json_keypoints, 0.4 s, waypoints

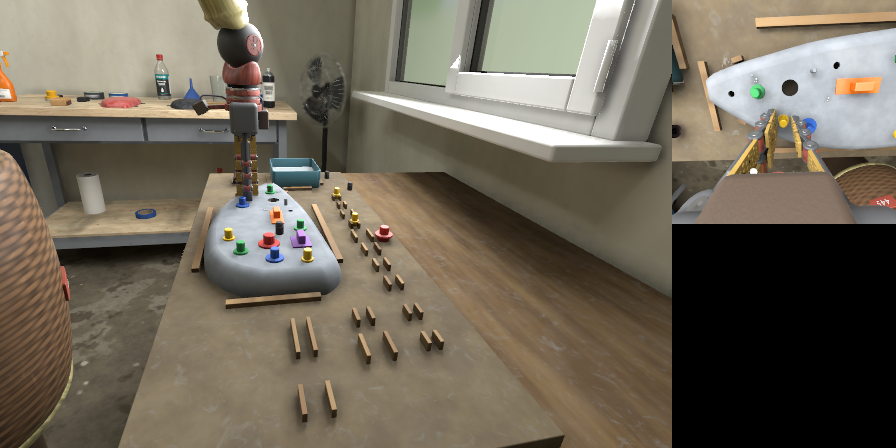R 538 131 78, 0 0 -100, -39 -92 0, 23. Base. Camera 236 -586 326, 56 73 -39, 81 -59 5
{"arm": {"points": [538.2, 130.0, 198.5, 546.8, 150.3, 78.6, 529.9, 110.7, 78.4]}, "base": [0.0, 0.0, 0.000]}

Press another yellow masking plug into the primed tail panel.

{"arm": {"points": [539.5, 129.5, 210.4, 548.0, 149.8, 90.5, 531.0, 110.2, 90.3]}}
